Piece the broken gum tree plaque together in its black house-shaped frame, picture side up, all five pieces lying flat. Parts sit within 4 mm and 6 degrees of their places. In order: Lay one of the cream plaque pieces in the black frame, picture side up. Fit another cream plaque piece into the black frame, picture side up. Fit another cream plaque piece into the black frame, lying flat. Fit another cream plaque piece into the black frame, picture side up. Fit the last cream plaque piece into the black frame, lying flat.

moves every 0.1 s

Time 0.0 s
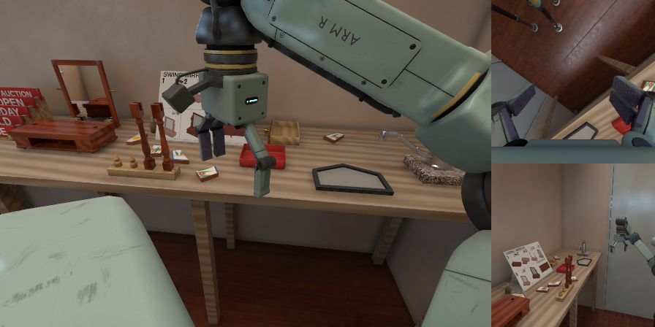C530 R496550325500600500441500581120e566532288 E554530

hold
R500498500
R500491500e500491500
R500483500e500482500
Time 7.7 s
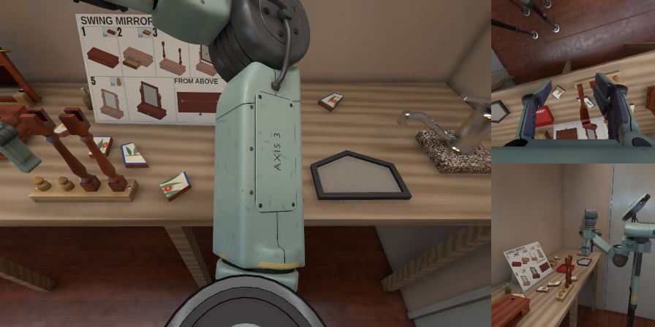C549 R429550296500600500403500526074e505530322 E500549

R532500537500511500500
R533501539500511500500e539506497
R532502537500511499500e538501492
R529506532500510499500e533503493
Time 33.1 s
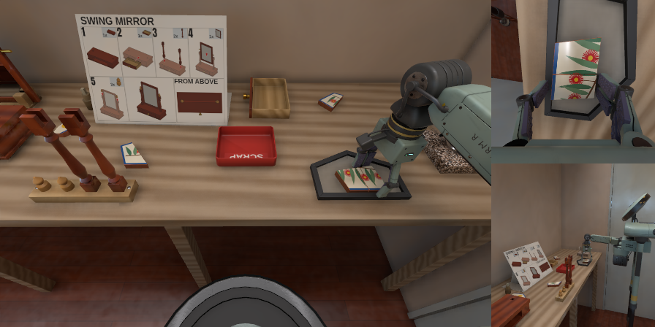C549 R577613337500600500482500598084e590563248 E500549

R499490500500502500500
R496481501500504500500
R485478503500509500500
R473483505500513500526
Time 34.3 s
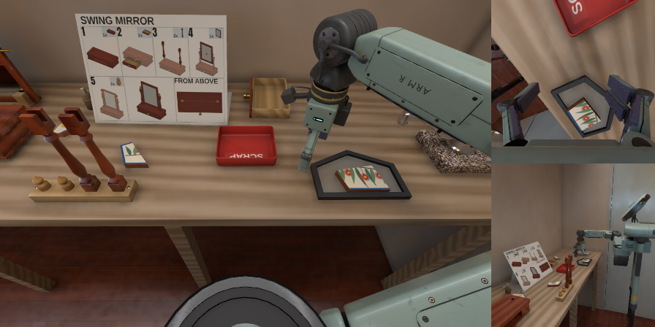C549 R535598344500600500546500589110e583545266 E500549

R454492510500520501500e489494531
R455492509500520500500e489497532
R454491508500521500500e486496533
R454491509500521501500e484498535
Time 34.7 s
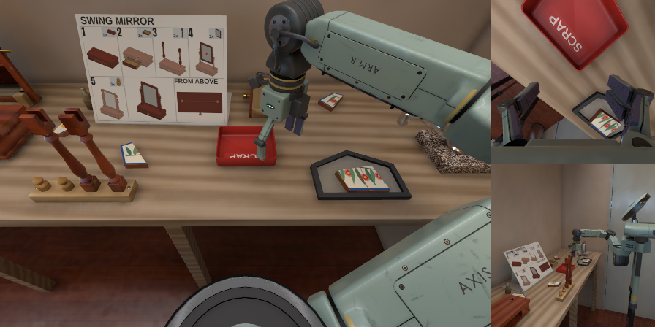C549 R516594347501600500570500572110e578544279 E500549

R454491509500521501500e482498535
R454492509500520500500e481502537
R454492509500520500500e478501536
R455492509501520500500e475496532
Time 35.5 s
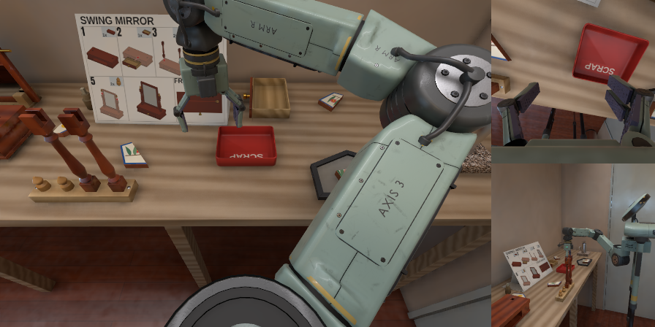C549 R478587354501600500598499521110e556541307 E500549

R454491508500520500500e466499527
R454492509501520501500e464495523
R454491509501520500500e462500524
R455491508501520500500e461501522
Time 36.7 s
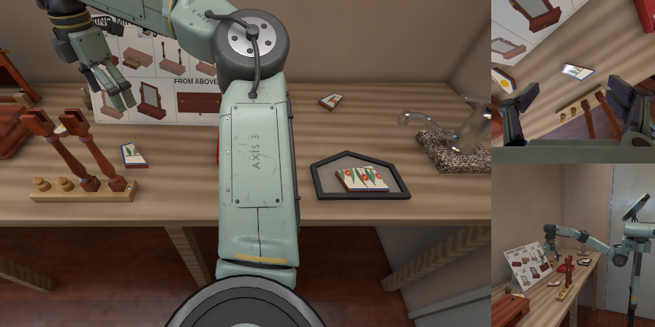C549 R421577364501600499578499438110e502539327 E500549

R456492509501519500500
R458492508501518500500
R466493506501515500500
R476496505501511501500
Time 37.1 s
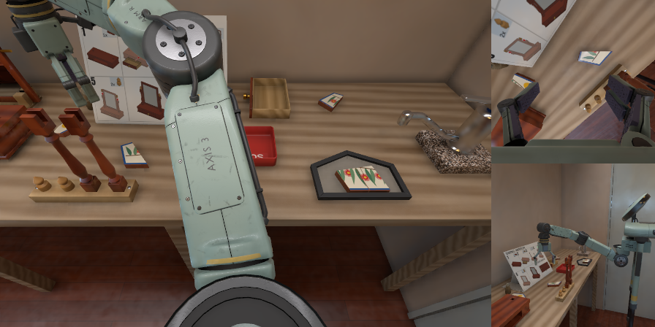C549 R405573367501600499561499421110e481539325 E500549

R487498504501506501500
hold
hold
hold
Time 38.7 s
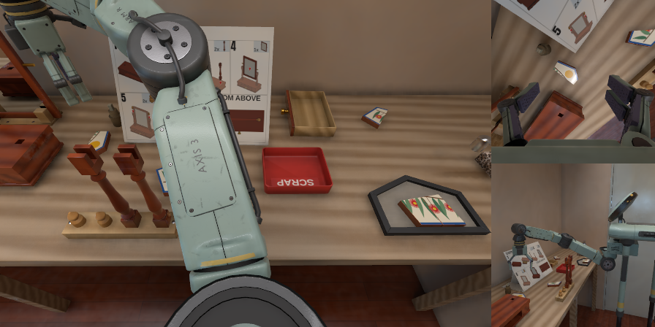C549 R403573367500600500559500419110e478539323 E500549

B506508500
hold
hold
hold
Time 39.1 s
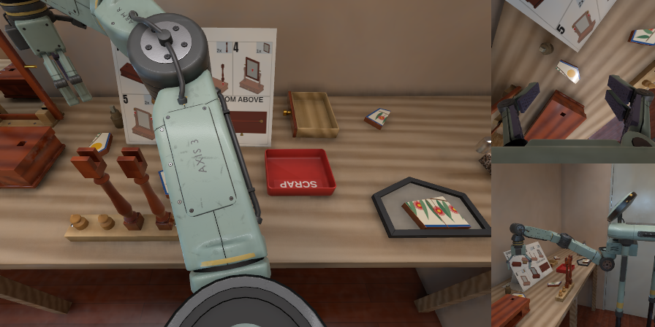C549 R403573367500600500559500419110e477539324 E500549

hold
hold
hold
R494503500500504500500
R487508499500508500500
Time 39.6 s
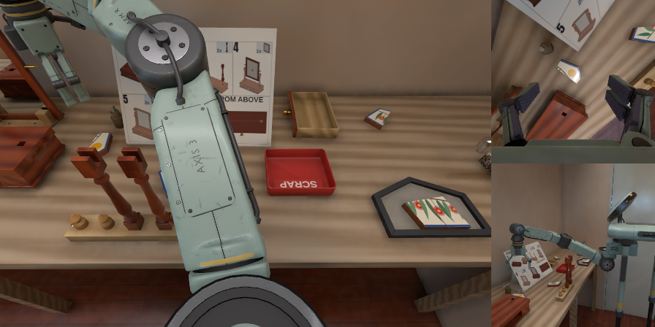C549 R401574367500600500556500417110e476539324 E500549

R484517499500512500500
R487524500500515500500
R491530500500518500500
R493533500500518500500
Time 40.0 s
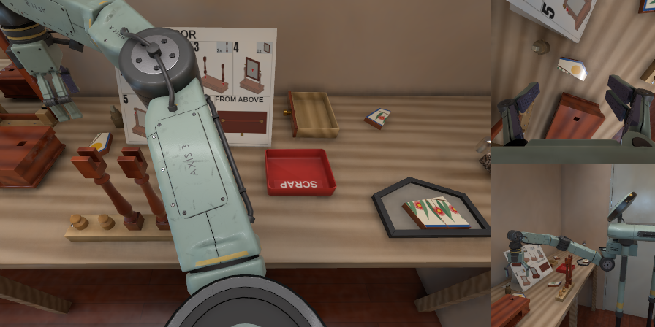C549 R396584367500600500536500407110e473543324 E500549

R496534500500518500500
R497535500500518500500
R498533500500518501500
R498531500500517501500
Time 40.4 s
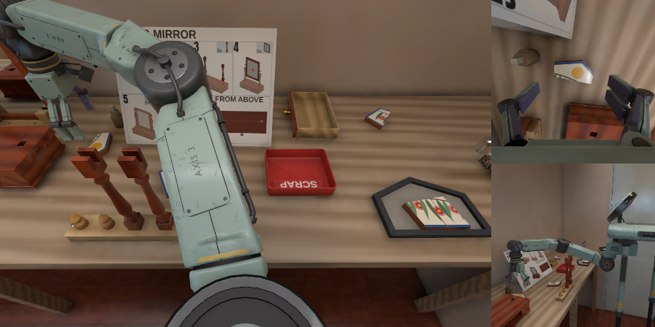C549 R395599367500600500510500401110e475548327 E500549

R499524500500513500500
R500517500500509500500
R500509500500505500500
R501503500
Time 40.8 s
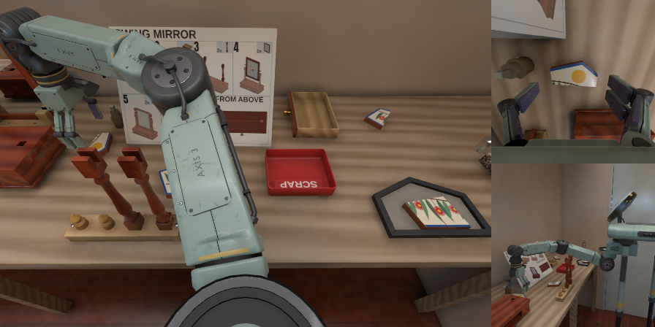C549 R394605367500600500498500400110e476551328 E500549

hold
hold
R499506500
R499514499
R499520499
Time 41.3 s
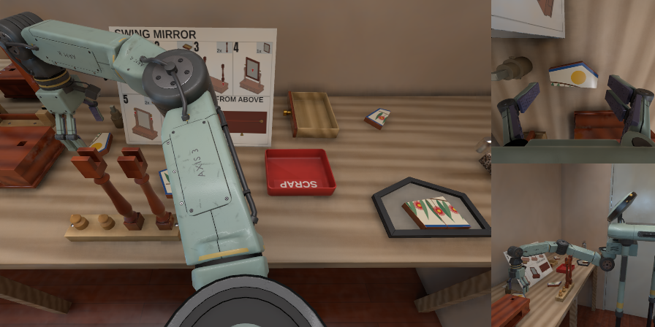C549 R394608367500600500499500400110e476552329 E500549

R500520499
R500518500
R500513500500500500460
R501508500500500500460
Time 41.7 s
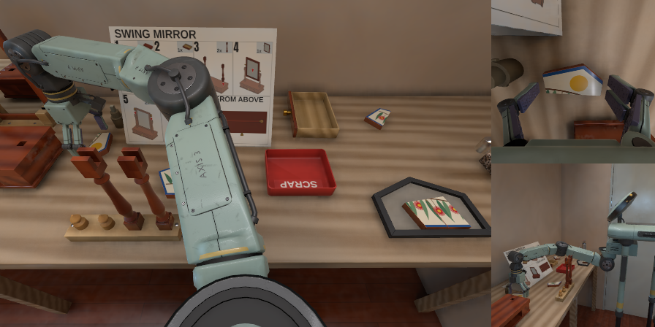C549 R394615367500600500499500400109e477555330 E500549

R501505500500500500460
R500502501500500500460
R499501500500500500460
R500501500500500500490
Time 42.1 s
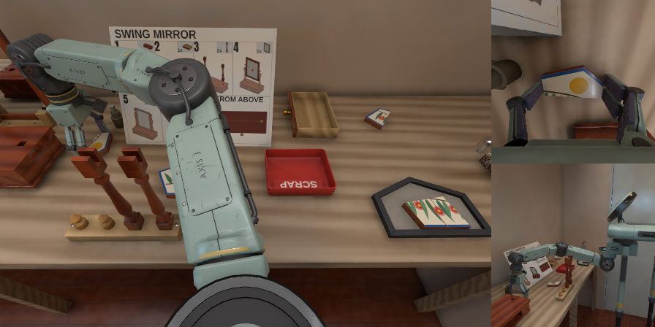C549 R394616367500600500499500400098e477556330 E500549

R500501500500500500490
R500501500500500500490
hold
hold
R500489500500499500500
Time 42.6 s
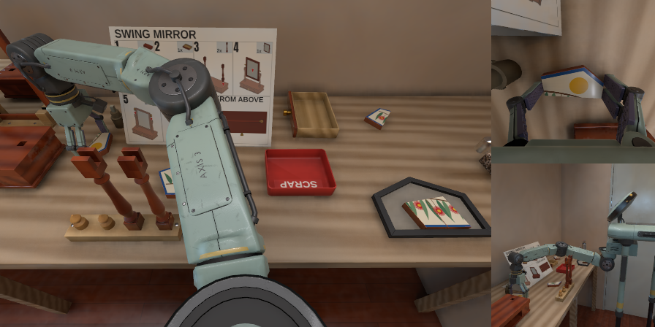C549 R394616367500600500499500400098e477555330 E500549

R501477499500497500500
R503467495500494501500
R507467490500491500500
R512473482500490500500
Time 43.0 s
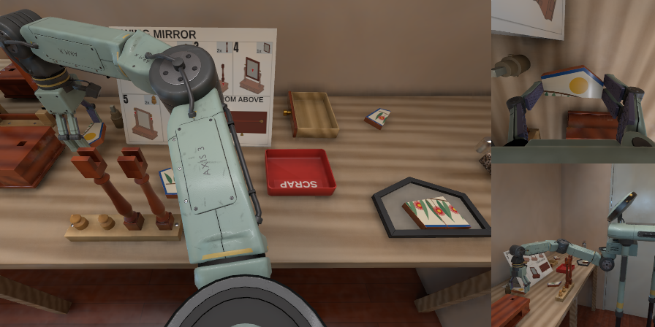C549 R396603364500600500509500400098e479550329 E500549

R516479475500490500500
R520489470500490500500
R523495467499489499500
R526499469499488499500
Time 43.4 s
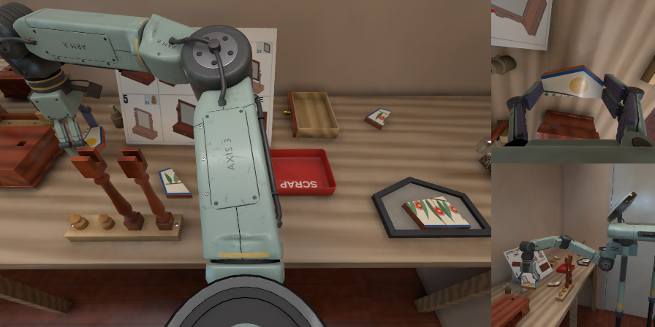C549 R405599351500600501524501403098e491544329 E500549

R529500475499489500500
R536500479499489500500e539499500
R542500483499488500500e543512503
R547500488499487499500e547516502
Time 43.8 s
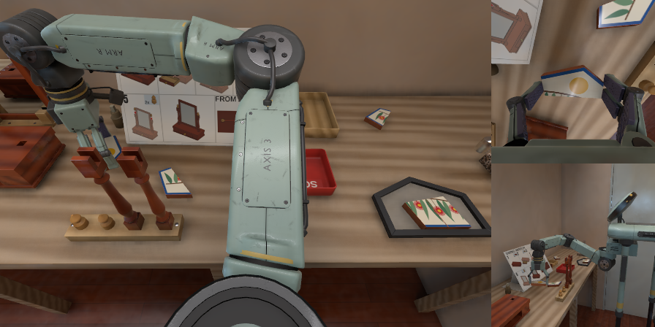C549 R421599343499600501540501408098e508544329 E500549

R548500494499487499500
R551500497499486499500
R549500500499487500500
R541500502499489500500
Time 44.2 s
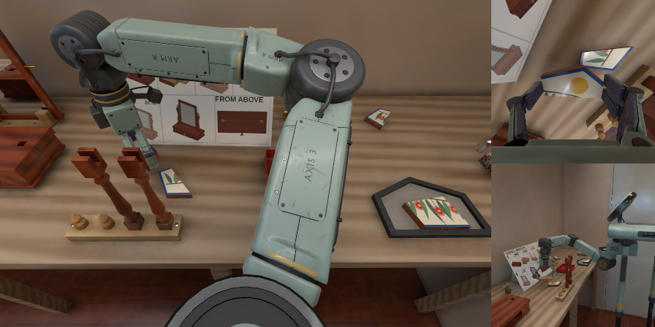C549 R441599343499600500557501418098e528547327 E500549

R529500502499492499500
R515500501500496499500
hold
hold
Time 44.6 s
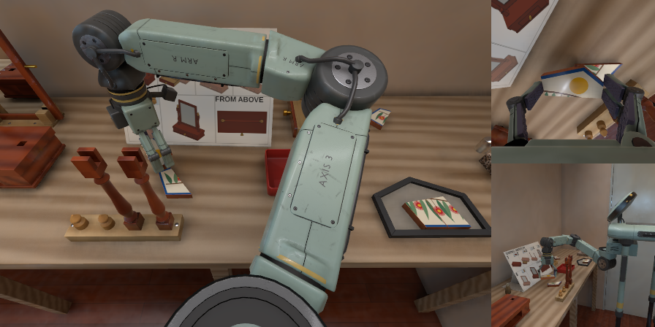C549 R447599343500600500561500421098e535548325 E500549

hold
B500498500
B500493500
B500486500
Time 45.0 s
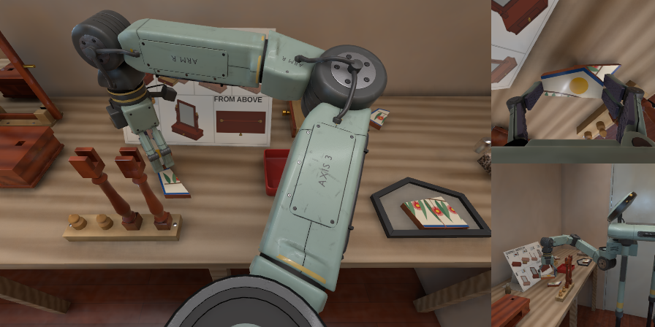C549 R447599343500600500561500421098e534548325 E500549

B500478500
B500471500
B500466500
B500462500
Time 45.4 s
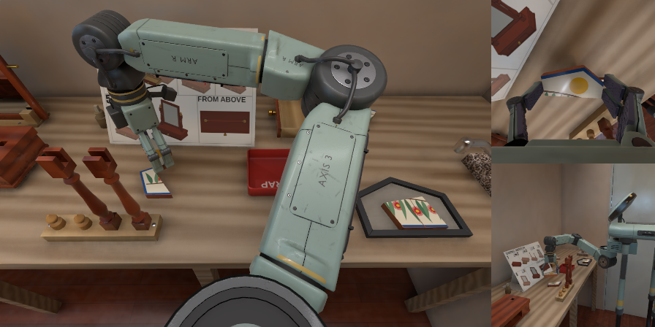C549 R447599343500600500561500421098e533548325 E500549

B500459500
B500459500
B500460500
B500462500
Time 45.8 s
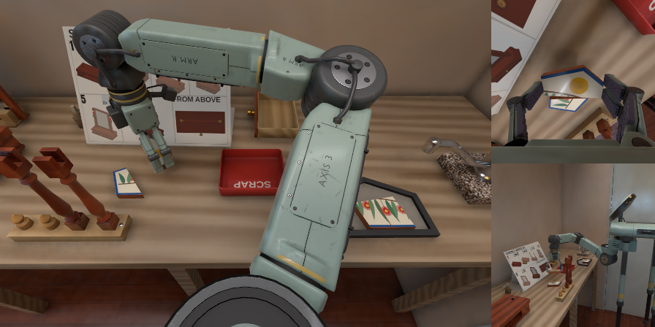C549 R447599343500600500561500421098e533548325 E500549

B500466500
B500472500
B500478500
B500485500
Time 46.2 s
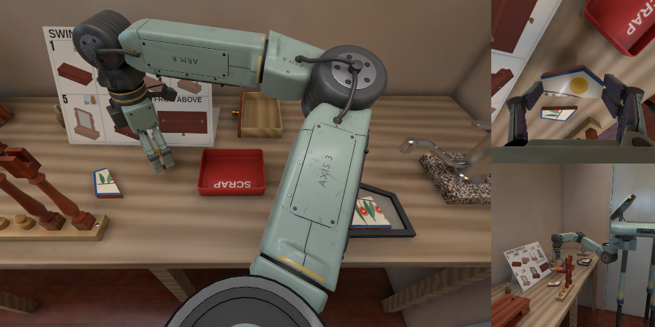C549 R446599343500600500561500421098e534548325 E500549

B500492500
hold
hold
hold
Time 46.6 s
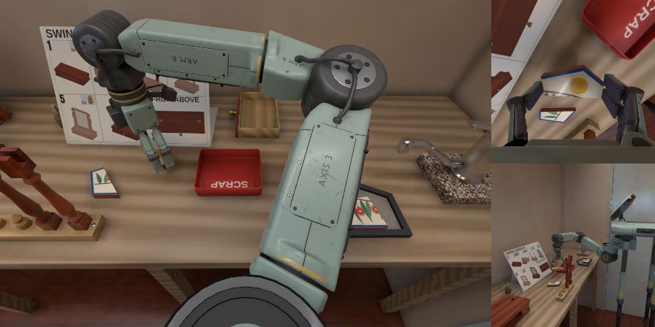C549 R446599343500600500561500421098e535548325 E500549

hold
R511500495500497500500
R523500489500493500500
R536499482500489500500
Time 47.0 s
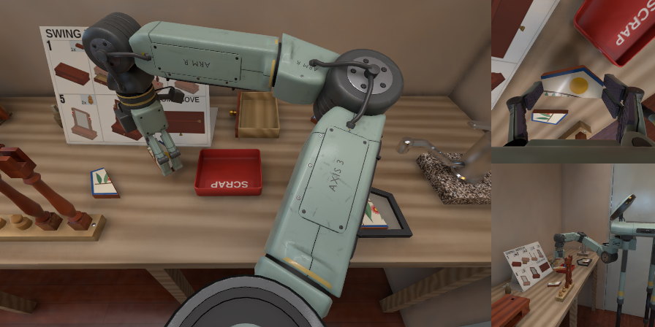C549 R453599340500600501566501425098e539549323 E500549

R542499478499487500500
R547500476499485500500
R549500477499485499500e543516473
R550500477500485499500e543516468
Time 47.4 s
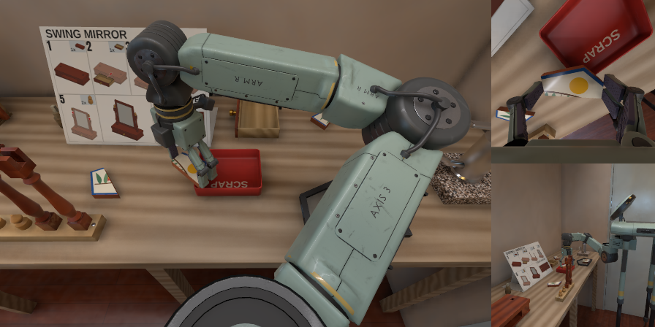C549 R472599331499600500580501440098e557553313 E500549

R551500478500485499500e543503457
R552499481499485499500e541501452
R554499484499485499500e538497445
R553500487499485500500e534504445
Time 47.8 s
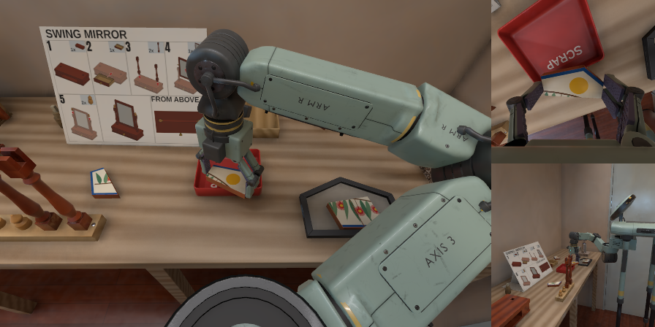C549 R494599323500600500591500459098e575555293 E500549

R554500489500485499500e529502442
R554499492500485499500e523499441
R555499496499485499500e518497442
R554499500499485500500e512496447
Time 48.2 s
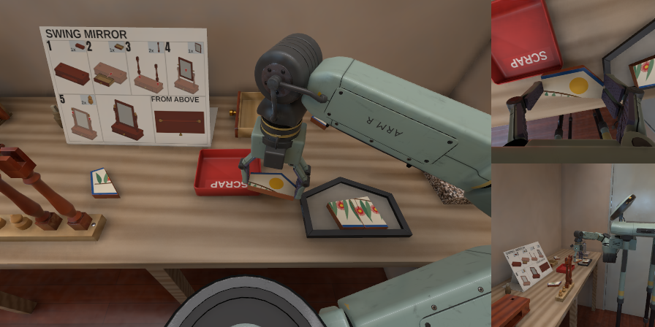C549 R517599321500600500598500480098e586556269 E500549

R555500503500485500500e507494450
R555500505500484499500e504496459
R555500507500484499500e504504467
R553499508500485499500e501500474
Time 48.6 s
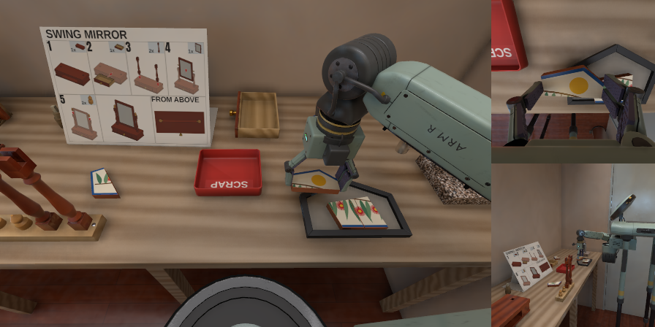C549 R540600323499600499600501502098e589556251 E500549

R550500508500486499500e500499479
R542505507501488499500e501505486
R533512506501489499500e501505489
R520516504500492499500e499496491
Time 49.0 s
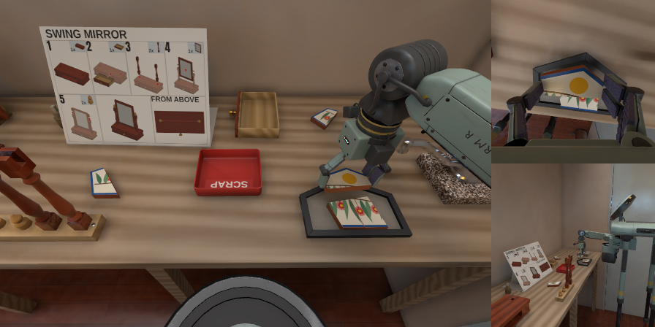C549 R556603326500600500598500519098e589557244 E500549

R509516502500494499500e499497495
R503512501500496500500e500501499
R501507500e501504499
R500502500
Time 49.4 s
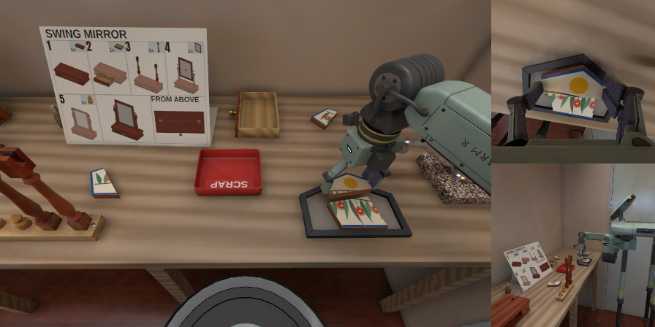C549 R558607326500600500597500524098e589557242 E500549

hold
hold
hold
R500502500500499500500
R500505500
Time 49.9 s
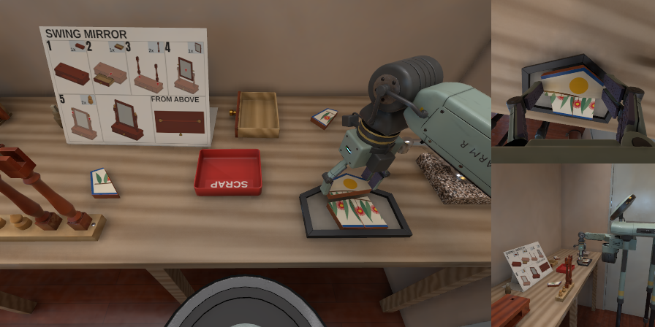C549 R557608326500600500597500524098e589557242 E500549

R500507500
R500507500
R500505500
R500504500
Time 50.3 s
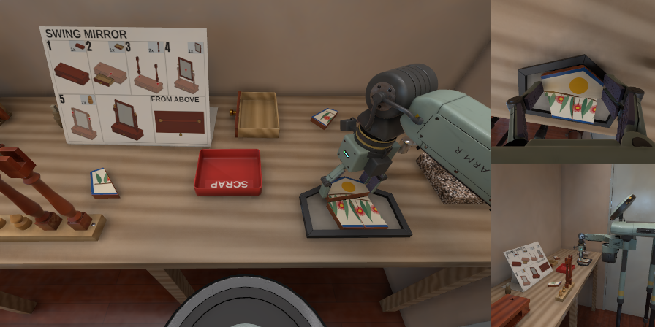C549 R557611326500600500597500524098e589558242 E500549

R500503499
R500502498
R500501498
R500502499
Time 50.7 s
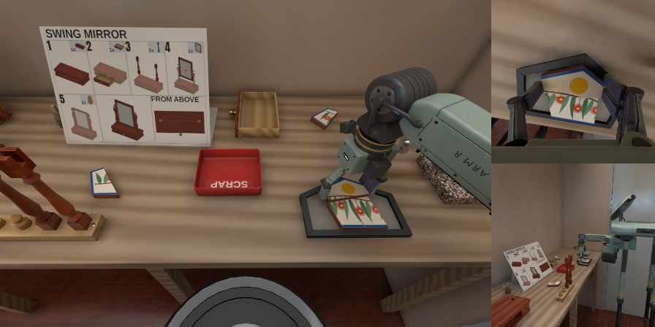C549 R557612326500600500597500524098e589559242 E500549

R500504500
R500505500
R500504500
R500503500
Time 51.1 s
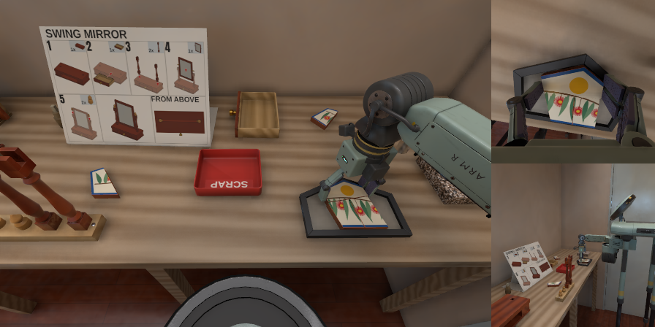C549 R558613326500600500597500524098e590560242 E500549

hold
hold
hold
R500500500500500500510
R500500500500500500508
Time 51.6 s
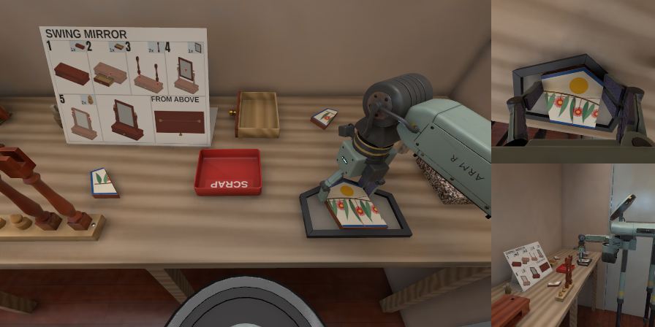C549 R558614326500600500597500524099e590560242 E500549

hold
hold
hold
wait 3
R500489501500499500500
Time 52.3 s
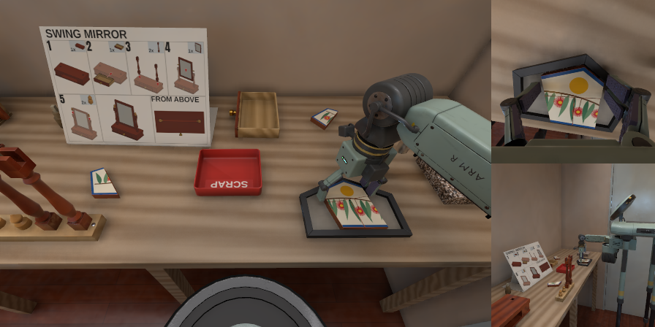C549 R558614326500600500597500524106e590560242 E500549

R499479502500497500500
R493477509500494500500
R487482517500492500514
R480490526500490500500
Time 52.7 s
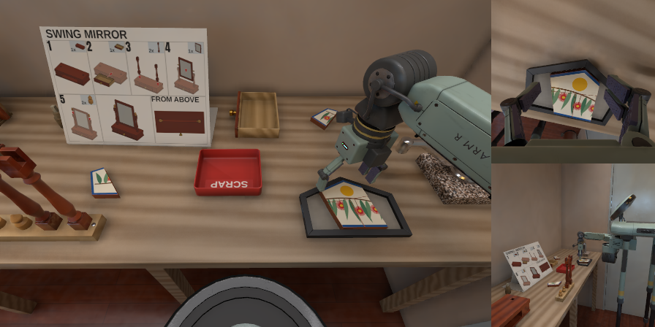C549 R555605329500600500595500532107e589556247 E500549

R478497532500488500500
R482500535500488500500
R489500537501488500500
R496500540501488500500
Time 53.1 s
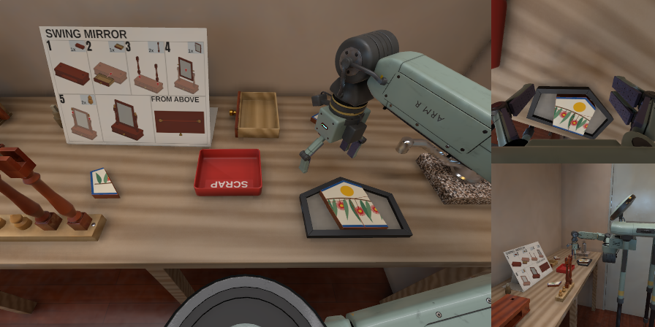C549 R547605343500600500588500547120e587555263 E500549

R502500544501487500500
R508501548500486500500
R512500552501485500500
R516500551501485500500
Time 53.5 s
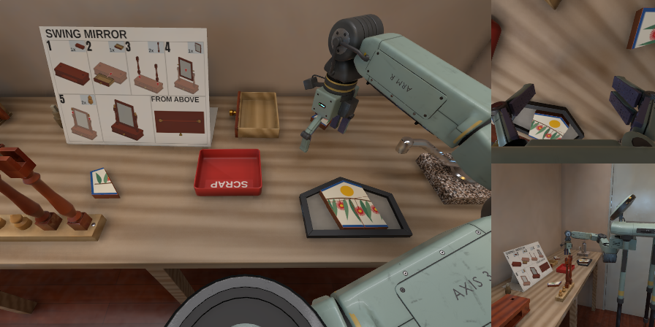C549 R549605363499600499577501564120e582557280 E500549

R519500551501484499500
R520501551501484499500
R520500549501484499500
R521500549501485500500
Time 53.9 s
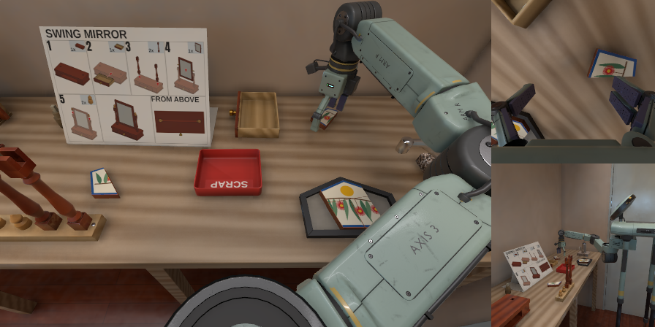C549 R557605384499600499560501580120e573559297 E500549

R520500545501486499500
R517501537502488499500
R512500526502492499500
R508500514501496499500
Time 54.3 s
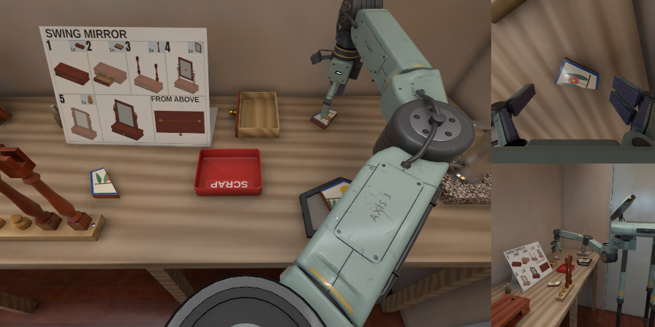C549 R563605400499600499545501589120e561560311 E500549

hold
hold
hold
R500506499
